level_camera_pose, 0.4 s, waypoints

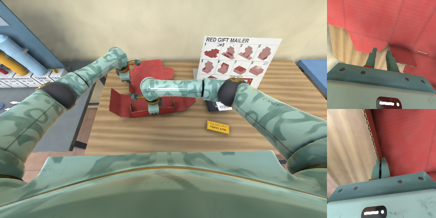R -52 554 280, 0 100 1, -14 -1 99, 3. L -223 536 504, -4 97 25, 13 25 -96, 27. Base. Camera 609, 0 88 47, 100 0 0
R487639320500600501486499599003 L444634376496597525513525404027 B500500500

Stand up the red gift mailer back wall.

R487640320500600500487500599000 L446627365497599515514515402028
